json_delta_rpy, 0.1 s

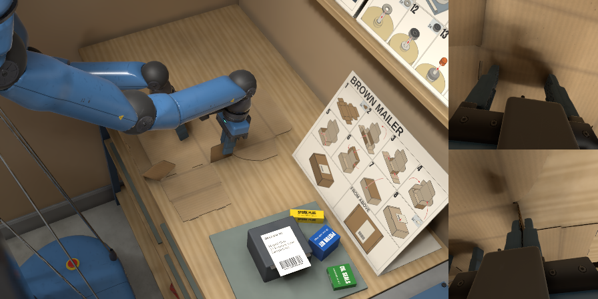R 570 -95 48, -17 1 -98, -1 -100 -1, 7. L 489 66 18, 23 1 -97, 5 -100 0, 73. Base. Camera 95 -1051 1255, 29 59 -75, 90 -43 1

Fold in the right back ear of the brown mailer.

{"right": {"position": {"x": -2.2, "y": 0.0, "z": 1.7}, "grip": 0.06}, "left": {"grip": 0.78}}
